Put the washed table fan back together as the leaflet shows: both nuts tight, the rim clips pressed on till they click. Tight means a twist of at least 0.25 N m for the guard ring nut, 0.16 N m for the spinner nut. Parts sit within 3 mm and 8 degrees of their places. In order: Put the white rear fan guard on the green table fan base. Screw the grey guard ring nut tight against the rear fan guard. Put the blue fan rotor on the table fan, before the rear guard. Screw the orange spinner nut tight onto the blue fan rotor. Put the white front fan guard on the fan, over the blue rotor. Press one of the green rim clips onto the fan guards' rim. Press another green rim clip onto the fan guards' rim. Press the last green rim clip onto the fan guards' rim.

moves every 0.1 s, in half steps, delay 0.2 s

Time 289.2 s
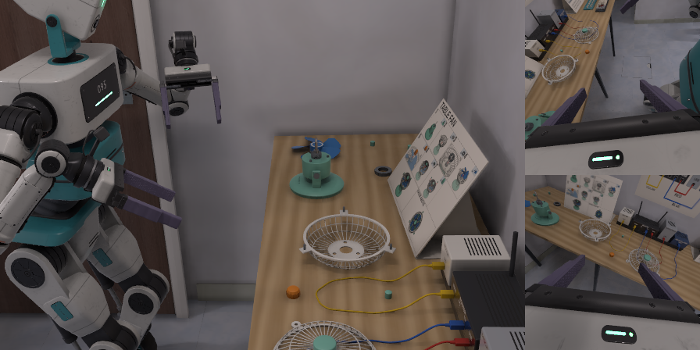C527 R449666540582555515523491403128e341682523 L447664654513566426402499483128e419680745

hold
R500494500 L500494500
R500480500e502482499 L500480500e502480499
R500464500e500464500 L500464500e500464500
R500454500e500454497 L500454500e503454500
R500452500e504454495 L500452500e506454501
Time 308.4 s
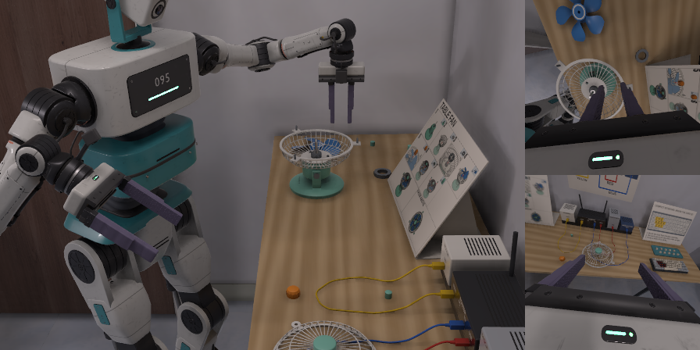C527 R453651490581555481483492402128e348668517 L551680685500600500599500489038e493639725

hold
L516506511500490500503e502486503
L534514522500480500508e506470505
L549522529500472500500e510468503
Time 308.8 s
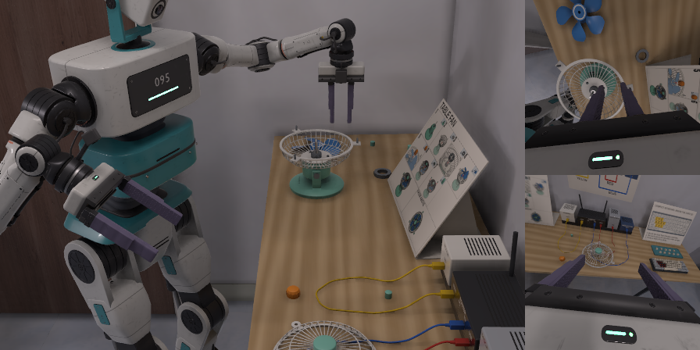C527 R453651490581555481483491402128e348668517 L551680686500600500599500490038e493638725

L557530530500468500514e516466498
L562538526500464500500
L561544522502464499505
L556548516500464497500
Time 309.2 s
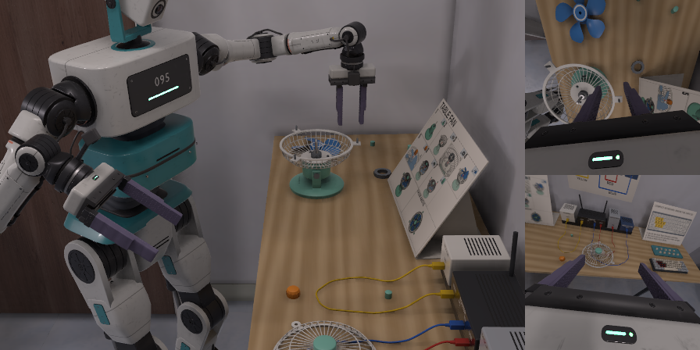C527 R453651490581555481483491402128e348668517 L562686692499600500599501512052e497628724

L551550512500462497505e544394465
L548552507500460497500e554400442
L547556500499462498505
L546558496499464498500
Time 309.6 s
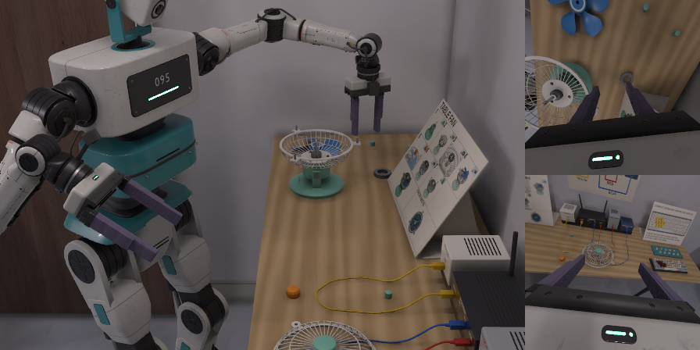C527 R453651490581555481483491402128e348668517 L574696696499600500592501539062e507607716

L541560492499466498503
L533550491500472497500
L524536492500480497500e528512457
L512520496499490498500
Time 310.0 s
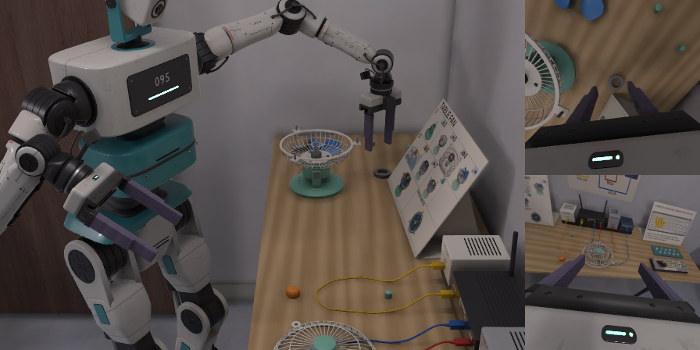C527 R453651490581555481483491402128e348668517 L583709695499600500578501562070e518607702

hold
hold
hold
R500502500 L500502500
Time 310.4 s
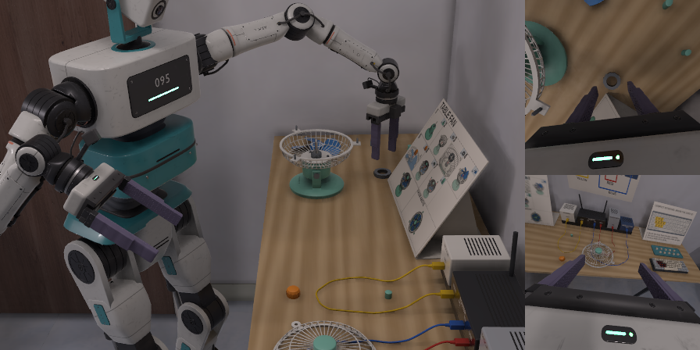C527 R453651490581555481483491402128e348668516 L585712694500600500574500567070e520608699

R500510500e500510503 L500510500e500508500
R500526500e500526500 L499526498e500524500
R500542500e500540500 L500542500e500540500
R500548500e500546503 L500548500e500546500
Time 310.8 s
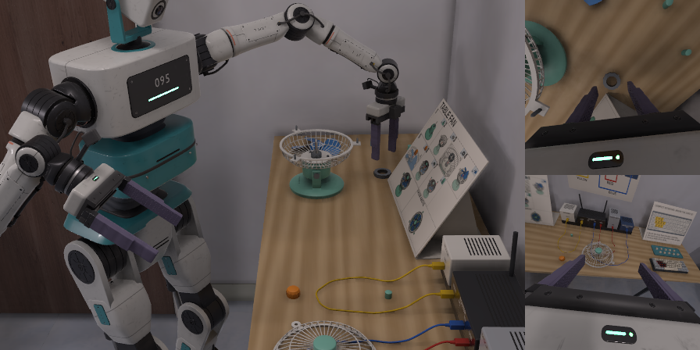C527 R453653490581555481483491402128e348671517 L585714694500600500574500567070e520610699

R500548500e499546506 L500550500e502544496
R500544500e500544503 L500544500e502542499
R500534500e502536493 L502532499e496538505
R500516500e503520490 L502516499e496522505
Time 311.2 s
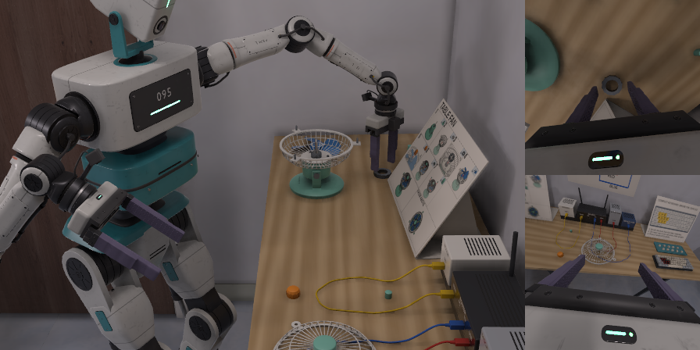C527 R453664490581555481483492402128e347681518 L585725694500600500574500567070e521620698

hold
hold
hold
hold
